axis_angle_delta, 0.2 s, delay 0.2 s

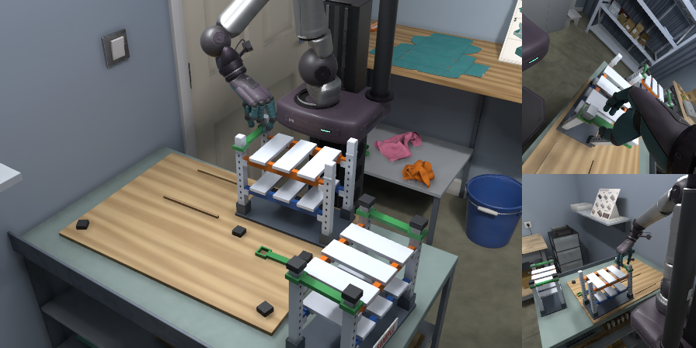R 391 18 252, 3 1 -100, -5 100 1, 30, tips 15 24 125, 24 69 125, 6 69 125, -10 41 63, -22 40 58. Base. Camera 1461 785 969, -68 -49 -55, -57 82 -2

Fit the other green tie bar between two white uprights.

position: 6.1 5.2 2.6; rotation: 0.31 -0.07 0.95 16.3; thumb: 0.0 0.0 0.0; index: 0.0 0.0 0.0; middle: 0.0 0.0 0.0; ring: 0.0 0.0 0.2; little: 0.0 0.0 0.1
base: 0.0 0.0 0.0
